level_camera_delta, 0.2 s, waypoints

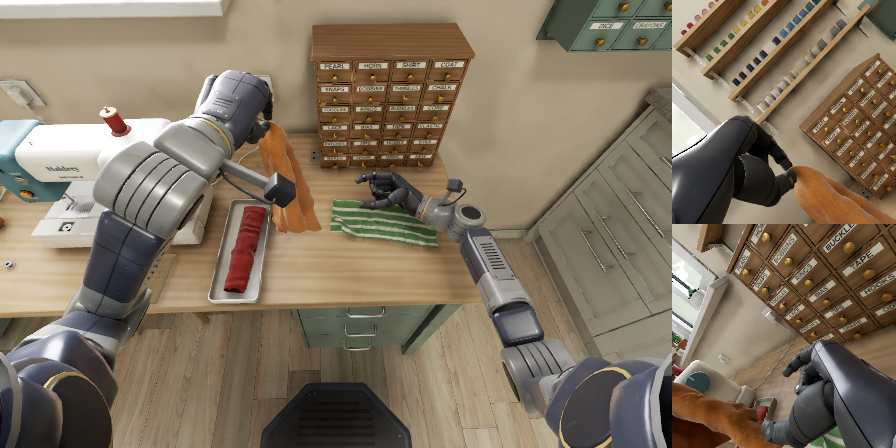R 64 531 461, -99 9 -9, -9 1 100, 39, tips 15 9 124, 15 84 126, 6 44 75, -10 40 66, -21 39 60. L -109 284 391, 4 74 67, -27 65 -71, 0, tips 16 -39 123, 16 -54 124, 6 -45 63, -10 -43 56, -22 -42 51. Base. Head 0 55. Camera 903, 0 82 57, 100 0 0

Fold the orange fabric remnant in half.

R500500500t500500500i500500500m500500500r500500500l500500500 L500499500503514509500t500487495i502512495m500500500r500500500l500500500 B500500500
